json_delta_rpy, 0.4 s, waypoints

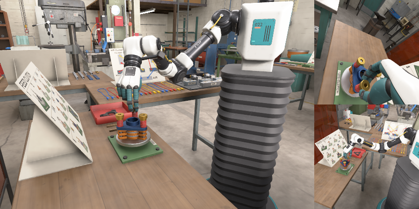R 542 -389 131, 0 0 -100, 95 33 0, 20, tips 15 29 124, 24 63 125, 7 64 126, -10 43 55, -22 42 51. Base. Camera 1135 -44 373, -87 -38 -33, -40 92 1

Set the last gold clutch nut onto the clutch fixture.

{"arm": {"position": {"x": -0.3, "y": 0.3, "z": -0.8}, "rotation": {"roll": -0.3, "pitch": 0.2, "yaw": -32.3}, "grip": 0.05, "thumb": {"thumb_x": 2.1, "thumb_y": 20.5, "thumb_z": -6.6}, "index": {"index_x": -1.3, "index_y": -9.5, "index_z": -2.9}, "middle": {"middle_x": -0.9, "middle_y": -10.5, "middle_z": -3.8}, "ring": {"ring_x": -0.1, "ring_y": 0.3, "ring_z": -0.2}, "little": {"little_x": 0.4, "little_y": 0.0, "little_z": 0.0}}, "base": {"forward": -0.1, "left": 0.1, "turn_left": 0.0}}
